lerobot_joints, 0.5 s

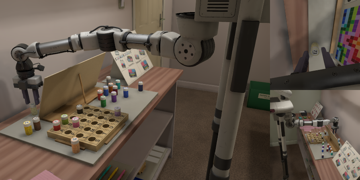R joints 21 90 -101 50 -84 82 -71, 921 31 77, 0 -2 -100, -99 -14 0, 36. Torso joints 673. Base. Camera 188 767 525, 29 -87 -39, -95 -31 -1
{"j1.pos": 21.5, "j2.pos": 90.1, "j3.pos": -100.8, "j4.pos": 49.5, "j5.pos": -83.8, "j6.pos": 82.2, "j7.pos": -70.5, "grip.pos": 33, "t1.pos": 672.8, "forward.pos": 0.0, "left.pos": 0.0, "turn_left.pos": 0.0}

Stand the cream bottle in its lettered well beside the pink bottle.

{"j1.pos": 21.0, "j2.pos": 88.6, "j3.pos": -101.4, "j4.pos": 48.6, "j5.pos": -84.4, "j6.pos": 80.8, "j7.pos": -70.9, "grip.pos": 18, "t1.pos": 672.7, "forward.pos": 0.0, "left.pos": 0.1, "turn_left.pos": 0.0}
